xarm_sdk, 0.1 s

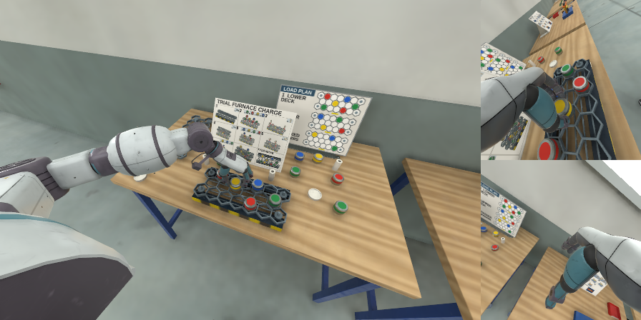R 566 -634 620, 0 0 -100, 100 0 0, 119, tips 21 -14 152, 30 130 154, 6 130 155. L 527 191 104, 0 0 -100, -34 94 0, 41, tips 21 -27 153, 34 -88 155, 9 -89 155. Base. Head 20 46. Camera 135 29 675, 65 24 -72, 34 -94 0
right.set_servo_cartesian([565.5, -633.7, 619.8, -179.9, -0.2, 90.1])
right.set_gripper_position(850)
right.move_thumb(21.3, -13.6, 151.9)
right.move_index(30.0, 129.6, 153.6)
right.move_middle(5.7, 130.3, 154.5)
left.set_servo_cartesian([526.8, 191.0, 103.7, -179.9, 0.0, -160.0])
left.set_gripper_position(295)
left.move_thumb(21.5, -26.7, 152.9)
left.move_index(33.8, -88.2, 155.1)
left.move_middle(8.9, -88.6, 154.5)
base.move(0.0, 0.0, 0.0)
head.move(19.9, 46.0)

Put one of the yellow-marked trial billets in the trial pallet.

right.set_servo_cartesian([565.4, -634.9, 619.5, -180.0, -0.2, 90.1])
right.move_thumb(21.2, -13.5, 151.9)
left.set_servo_cartesian([528.0, 193.7, 91.6, -180.1, 0.2, -159.9])
left.set_gripper_position(189)
left.move_thumb(24.0, -52.4, 146.1)
left.move_index(31.8, -74.0, 151.7)
left.move_middle(8.7, -77.1, 151.0)
base.move(-0.1, 0.0, 0.0)
